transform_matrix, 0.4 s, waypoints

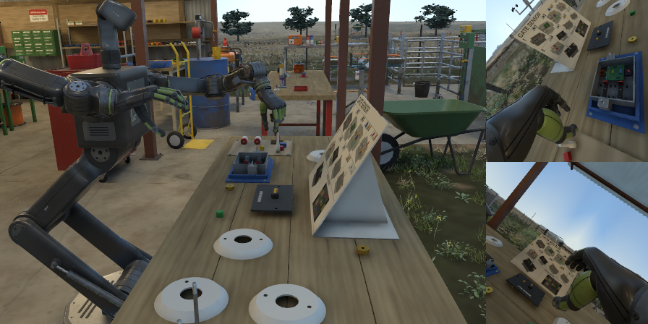R 330 -400 245, 67 19 -71, 69 18 70, 70, tips 15 5 125, 21 89 126, 4 89 125, -12 90 122, -27 91 108. L 544 112 109, 0 -1 -100, -69 72 -1, 17, tips 15 -24 125, 15 -69 126, 6 -44 74, -10 -40 66, -22 -40 59. Base. Camera 636 -1460 460, -12 95 -29, 99 12 -3
right matrix: -0.264 0.690 0.673 0.330 0.964 0.185 0.189 -0.400 0.006 0.699 -0.715 0.245; gripper: 0.070; thumb: 0.015 0.005 0.125; index: 0.021 0.089 0.126; middle: 0.004 0.089 0.125; ring: -0.012 0.090 0.122; little: -0.027 0.091 0.108
left matrix: -0.723 -0.691 0.001 0.544 -0.691 0.723 -0.010 0.112 0.006 -0.008 -1.000 0.109; gripper: 0.017; thumb: 0.015 -0.024 0.125; index: 0.015 -0.069 0.126; middle: 0.006 -0.044 0.074; ring: -0.010 -0.040 0.066; little: -0.022 -0.040 0.059
base: 0.000 0.000 0.000

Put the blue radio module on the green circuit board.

right matrix: -0.265 0.689 0.675 0.330 0.964 0.184 0.191 -0.401 0.007 0.701 -0.713 0.245; gripper: 0.069; thumb: 0.015 0.005 0.124; little: -0.028 0.092 0.108
left matrix: -0.891 -0.453 -0.001 0.565 -0.453 0.891 -0.008 0.179 0.005 -0.006 -1.000 0.109; gripper: 0.009; thumb: 0.016 -0.031 0.123; index: 0.016 -0.061 0.124; middle: 0.006 -0.044 0.072; ring: -0.010 -0.040 0.064; little: -0.021 -0.040 0.058
base: 0.000 -0.001 0.000
